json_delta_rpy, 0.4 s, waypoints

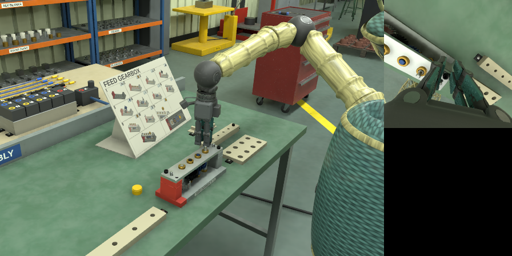R 595 60 931, 0 -1 -100, 33 -95 1, 20. Base. Camera -40 1022 1527, 52 -73 -44, -80 -60 4

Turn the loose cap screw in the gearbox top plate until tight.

{"arm": {"position": {"x": -6.4, "y": 9.1, "z": -0.1}, "rotation": {"roll": 0.0, "pitch": 0.0, "yaw": 33.8}, "grip": 0.00}}
